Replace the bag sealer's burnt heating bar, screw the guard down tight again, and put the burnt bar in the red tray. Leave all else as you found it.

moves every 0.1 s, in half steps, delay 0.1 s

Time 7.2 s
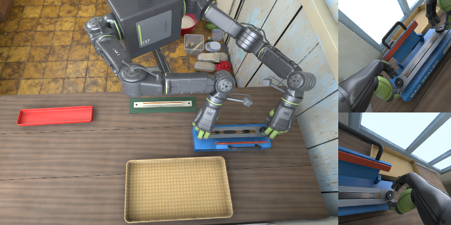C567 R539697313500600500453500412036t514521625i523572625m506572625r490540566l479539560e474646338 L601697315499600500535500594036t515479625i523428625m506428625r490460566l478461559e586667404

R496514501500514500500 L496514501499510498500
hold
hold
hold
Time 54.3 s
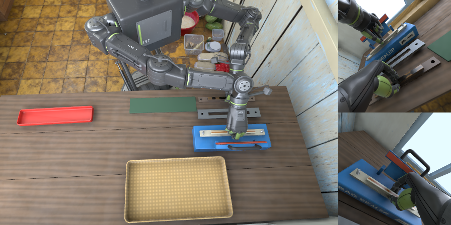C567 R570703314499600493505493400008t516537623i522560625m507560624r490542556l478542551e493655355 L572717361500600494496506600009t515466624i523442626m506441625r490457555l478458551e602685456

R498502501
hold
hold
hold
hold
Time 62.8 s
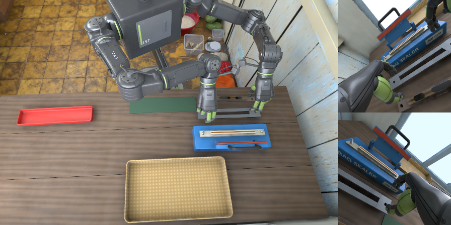C567 R543703337501600498505498400055t515512625i523582626m506581625r490541565l479539559e470650335 L597705347500600499496501600056t514489624i524418626m506418626r490460565l478460559e603680445

R482518526e501490502 L535504480502500499500
R491506514503500501500e503494503 L518500491
Re503502501
hold
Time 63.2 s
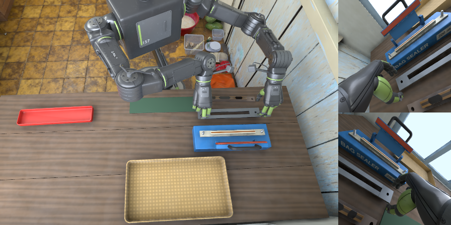C567 R540707342500600500505500400055t515512625i523582626m506581625r490540566l479539559e469649335 L604707344499600500496500600056t514489624i524418626m506418626r490460566l479460559e602680440

hold
hold
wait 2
R498514494 L498512494
R499530487 L498528490
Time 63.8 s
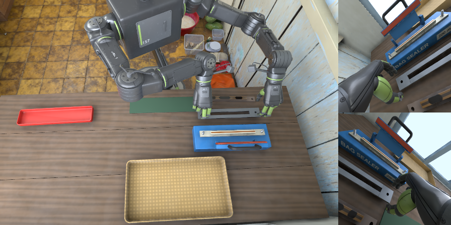C567 R540707342500600500505500400055t515512625i523582626m506581625r490540566l479539559e469649335 L604707344500600500496500600056t514489624i524418626m506418626r490460566l479460559e602680440

R499538487 L498538490
R497536493499498498500 L499538492499498498500
R497530499 L499532496
R498524501 L498524501
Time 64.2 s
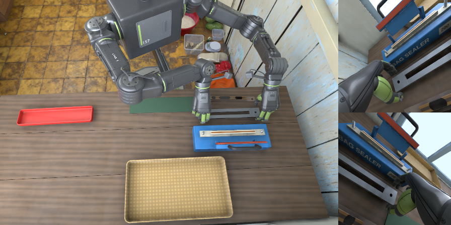C567 R540715339501600500505500400055t515512625i523582626m506581625r490540566l479539559e469653335 L604715341500600500495500600056t514489624i524418626m506418626r490460566l479460559e601683439

R498514501 L499512503
L498502501
hold
hold
Rt500505500i500496500m500495500 Lt501495500i500505500m500506500
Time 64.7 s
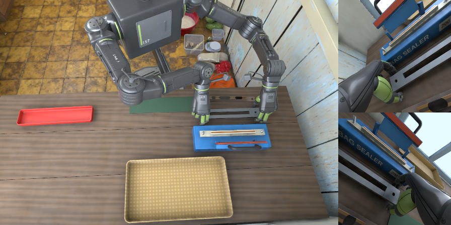C567 R540718339501600500505500400055t515512625i523582626m506581625r490540566l479539559e469655334 L604718342500600500495500600056t514489624i524418626m506418626r490460566l479460559e600685439

L498496501500502500500
Rt500505500i500495500m500495500 Lt500495500i500506500m500506500
Rt500504500i500495500m500495500 L498498501500500500500t500496500i500506500m500506500
Rt500504500i500494500m500495500 Lt500496500i500506500m500506500
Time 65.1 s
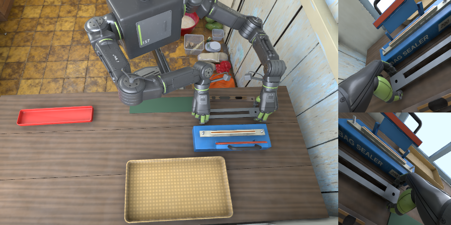C567 R540718339501600500505500400044t515517625i523576626m506576625r490540566l479539559e469655334 L604718342500600500496500600044t515484624i524425626m506425626r490460566l479460559e600685439

Rt500499500i500494500m499500500 Lt500499500i500502500m500501500
Rt500504499i500497499m500498499 Lt501491499i499504499m500503498r500500499l500500499
R498496501t501513498i500495499m500495499r500501498l500501498 L498494501t501483497i499507498m500506497r500500497l500500497
R498482501t501521496i499492498m500491498r500500497l501500497 L498482501t501478496i499510498m500509497
R497464499t501522496i499490498m500491498r500500497l501500497 L497462499i499510498r500500497l501500497
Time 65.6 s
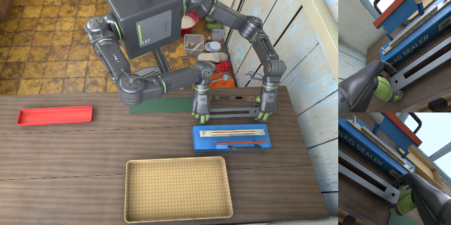C567 R540718339501600500505500400042t515517624i524574626m506574625r490540566l479539559e469655334 L604718342500600500496500600042t515483624i524427626m506426625r490460565l479460558e600685439

R495442493i499489498m500489497r500500497l501501497 L495440493t502479496i499512498m500511498r500500497l501499498
R494428485r500500497l500500498 L494426485l501499498e502466473
R495422472r500500497l500500498 L493420473m499510497r500500497l500500498
R493426455t502521495m499490497r500500497l500500498 L491424456
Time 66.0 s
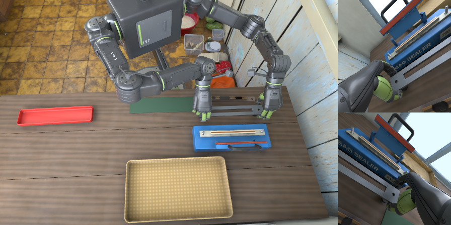C567 R540707338501600500506500400041t515518624i524574626m507574625r490540561l479540555e467649334 L604707340500600500496500600041t515483624i524427626m507427626r490460561l479460555e601680436

R489446435 L489446435r500499497l500500498
R488468421500502500500r500501497l500501498 L489468418
R488486416 L488486415
R489494425 L489494425r500499498l500499499
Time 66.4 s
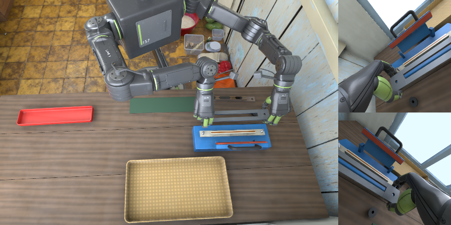C567 R539696324500600500505500400041t515518624i524573626m506574625r491540558l479540553e462644333 L603696327500600500496500600041t515483624i524427626m506427625r490459558l479460553e597673421

R491506450r499501499l500501499 L493506449
R494514474 L495514476
R497512493 L499510492r499499499l500499499
Rr500502499 L500502500
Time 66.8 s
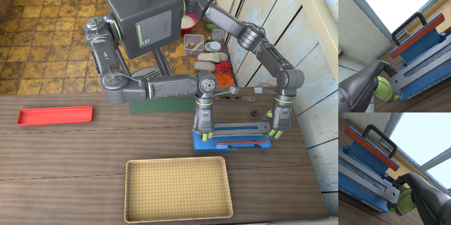C567 R538697312500600500505500400041t515518624i524573626m506574625r490542557l478541551e459645331 L601697314500600500496500600041t515483624i524427626m506427625r490458556l478459552e590671410

hold
hold
hold
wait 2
R498500501 L498500501
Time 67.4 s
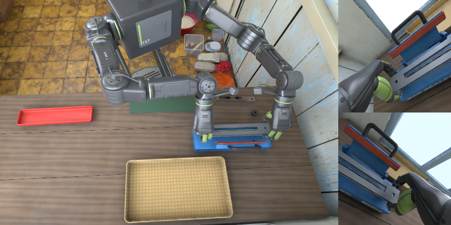C567 R538698312501600500505500400041t515518624i524573626m506574625r490543556l478541551e459645331 L601698314500600500496500600041t515483624i524427626m506427625r490458556l478458551e590671410

R498504501 L497504499
R497506499 L497506499
R497506499 L497506499
R497508499 L497506499
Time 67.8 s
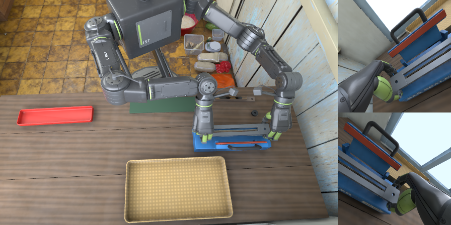C567 R538700312500600500505500400041t515518624i524573626m506574625r490543556l478541551e459646331 L602700314500600500496500600041t515483624i524427626m506427625r490458556l478458551e590672409

R498508501 L498508501
R496508501 L498508501
R496508501 L498506501
R496508501 L496506501
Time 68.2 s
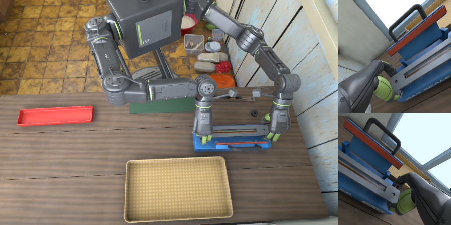C567 R538702312501600500505500400041t515518624i524573626m506574625r490543556l478541551e459647331 L602702314500600500496500600041t515483624i524427626m506427625r490458556l478458551e590673410

R498508501 L496506501
R498508501 L498506501
R498508501 L498508501
R498508501 L498508501
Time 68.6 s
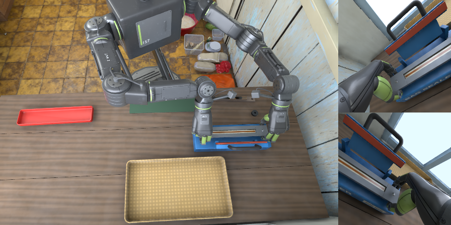C567 R538704312501600500505500400041t515518624i524573626m506574625r490543556l478541551e459648331 L602704314500600500496500600041t515483624i524427626m506427625r490458556l478458551e590674410

R498506501 L498508501
R496504501 L496504501
L496500501
hold
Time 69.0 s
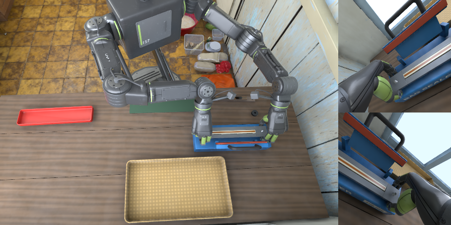C567 R538706312501600500505500400041t515518624i524573626m506574625r490543556l478541551e459649330 L601706314500600500496500600041t515483624i524427626m506427625r490458556l478458551e590675410

R498498501 L498496501
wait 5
Rt501514498i499493499m500493498 L498498501t501486498i499507499m500506499
Rt500503500i500498500m500498500 Lt500497500i500502500m500501500
Rt500498500i500502500m500501500 Lt500502500i500499500m500499500
R498496501t500497500i500504500m500504500 L498494501t500503500i500497500m500497500
R498476501t500496500i500506500m500506500r500499501l500500501 L497476503t500505500i500492500m500494500r500500501l500500501
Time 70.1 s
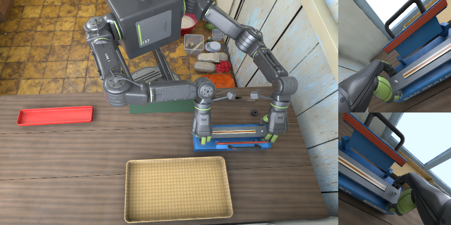C567 R538706312501600500505500400044t515516624i524575626m506575625r490543556l478541551e459649330 L602706314500600500496500600044t515485625i524426626m506426626r490458556l478458551e589675410

R498456507r500498503l500500503 L497456508r500500503l501502503
R501452536t500499500r500499503l500499503 L500452537t500501500i500497500r500501503l501503504
R505466571r500498506l501498505 L502464570t500498500r500502506l500501503
R510484595t500501500r500500504l500499503 L505484595r500500504l500501502
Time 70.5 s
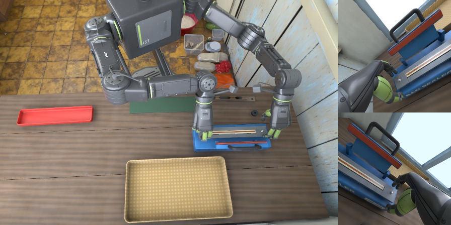C567 R538698319501600500505500400052t515513624i524580626m506580625r490541560l478540555e461644332 L602697321501600500496501600053t515488625i524420626m506420626r490459560l478460555e594674416

R512504601r500500503l500500503 L506506601r500500503l500500502
R512532590r500500502l500500502 L504534591r500500502
R507552572r500500502 L502554575r500500502l501500502
R501554547r500500502l501500501 L500554548r500500502
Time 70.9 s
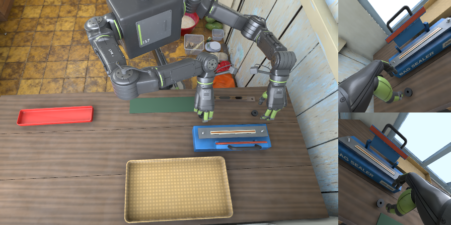C567 R541702337501600499505499400052t515514624i524580626m506580625r490541563l478540558e466645334 L603702339501600499496501600052t515486625i524420626m506420626r490459563l478460556e600678431

R501542525r500500502l501500501 L498540527r500500502l500500502
R498524512 L498522512l500500502
Rr500499501l500499501 Lr500501501
hold
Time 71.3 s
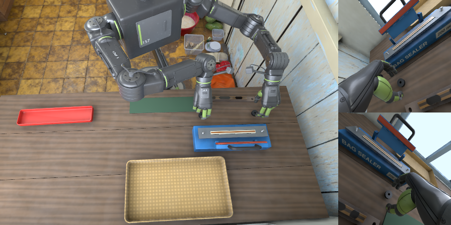C567 R541710342500600500504500400051t515514624i524580626m506580625r490541566l479540559e470650336 L603710344500600500496500600051t515486625i524420626m506420626r490459565l478461559e601682440

hold
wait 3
R497512493t500505500i500495500m500495500 L500512496t500495500i499506500m500506500
R499528486 L501528491
R499536486t500505500i500495500m500495500 L501538491t500495499i500506499m500505499e497508497
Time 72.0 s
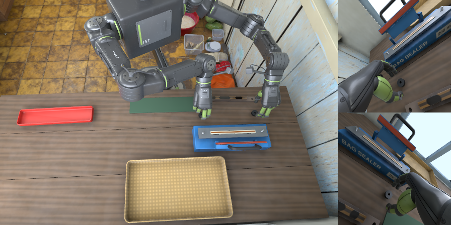C567 R541711341500600500504500400047t515516625i524578626m506578625r490540566l478539560e470651335 L603712343500600500496500600046t515484625i524423626m506423626r490460566l478461559e601684440

R497536493t500501500m500499500 L502536493i500503499
R497530497t500508499i500495499m500496499r500500499l500500499 L499528498t501492499i500505499m500505499r500500499l501500499
R498524501t500503499i500497499m500498499r499500500l501500500 L498522501t500498500i500502500m500501500r500499500l501500500
R498512501500500500500t500510498i499494499m500494499r500500498l501501498 L498512501t500491499i500504499m500505499r500499498l500500499
